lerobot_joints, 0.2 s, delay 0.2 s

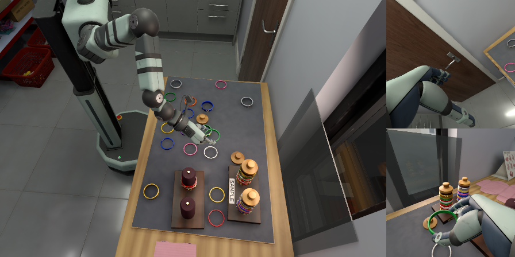R joints 129 23 -60 105 -45 33 51, 463 -586 170, 71 18 -68, 26 -97 1, 36, tips 14 6 105, 13 72 105, 5 37 53, -8 36 47. L joints 154 2 64 78 72 -31 -16, 499 9 432, 0 0 -100, -100 0 0, 81, tips 13 10 103, 18 -89 104, 3 -89 105, -11 -90 102. Torso joints 761. Base. Camera 312 -1023 893, 11 55 -83, 98 -18 1
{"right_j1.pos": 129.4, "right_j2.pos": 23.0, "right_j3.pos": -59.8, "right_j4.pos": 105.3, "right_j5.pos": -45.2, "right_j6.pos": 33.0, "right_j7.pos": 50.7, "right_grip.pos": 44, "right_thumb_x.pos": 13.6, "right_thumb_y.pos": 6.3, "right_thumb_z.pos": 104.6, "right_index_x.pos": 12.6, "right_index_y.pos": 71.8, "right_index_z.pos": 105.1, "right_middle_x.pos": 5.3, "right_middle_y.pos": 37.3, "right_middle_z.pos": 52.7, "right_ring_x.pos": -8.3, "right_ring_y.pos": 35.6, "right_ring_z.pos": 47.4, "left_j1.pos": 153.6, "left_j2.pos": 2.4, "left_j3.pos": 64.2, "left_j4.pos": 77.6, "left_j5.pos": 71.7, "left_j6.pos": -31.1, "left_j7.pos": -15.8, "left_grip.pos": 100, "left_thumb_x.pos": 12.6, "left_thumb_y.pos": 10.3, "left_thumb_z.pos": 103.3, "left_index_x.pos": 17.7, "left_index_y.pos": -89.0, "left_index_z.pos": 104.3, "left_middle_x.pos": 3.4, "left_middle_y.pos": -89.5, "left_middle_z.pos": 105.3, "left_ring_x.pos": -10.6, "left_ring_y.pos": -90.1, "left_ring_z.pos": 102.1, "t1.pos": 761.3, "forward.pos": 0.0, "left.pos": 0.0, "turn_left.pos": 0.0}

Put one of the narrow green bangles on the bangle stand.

{"right_j1.pos": 132.9, "right_j2.pos": 37.6, "right_j3.pos": -71.5, "right_j4.pos": 95.0, "right_j5.pos": -57.1, "right_j6.pos": 26.1, "right_j7.pos": 42.5, "right_grip.pos": 25, "right_thumb_x.pos": 13.8, "right_thumb_y.pos": 18.9, "right_thumb_z.pos": 104.4, "right_index_x.pos": 13.5, "right_index_y.pos": 60.1, "right_index_z.pos": 104.4, "right_middle_x.pos": 5.4, "right_middle_y.pos": 37.3, "right_middle_z.pos": 52.6, "right_ring_x.pos": -8.3, "right_ring_y.pos": 35.6, "right_ring_z.pos": 47.3, "left_j1.pos": 153.6, "left_j2.pos": 2.4, "left_j3.pos": 64.1, "left_j4.pos": 77.6, "left_j5.pos": 71.7, "left_j6.pos": -31.1, "left_j7.pos": -15.8, "left_grip.pos": 100, "left_thumb_x.pos": 12.6, "left_thumb_y.pos": 10.3, "left_thumb_z.pos": 103.3, "left_index_x.pos": 17.7, "left_index_y.pos": -89.0, "left_index_z.pos": 104.3, "left_middle_x.pos": 3.4, "left_middle_y.pos": -89.5, "left_middle_z.pos": 105.3, "left_ring_x.pos": -10.6, "left_ring_y.pos": -90.1, "left_ring_z.pos": 102.1, "t1.pos": 761.5, "forward.pos": 0.1, "left.pos": 0.0, "turn_left.pos": 0.0}
